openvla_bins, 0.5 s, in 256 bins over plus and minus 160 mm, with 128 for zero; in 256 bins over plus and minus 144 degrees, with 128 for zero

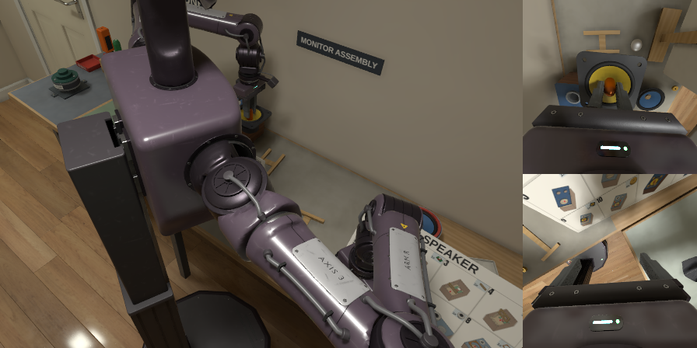R 206 271 842, -2 70 71, 46 64 -62, 110. L -39 -210 1260, -2 70 71, -61 56 -56, 21. Base. Camera 979, 2 -70 -71

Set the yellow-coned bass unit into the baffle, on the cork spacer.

129 128 128 128 128 128 255 85 112 143 128 128 128 27 128 128 128
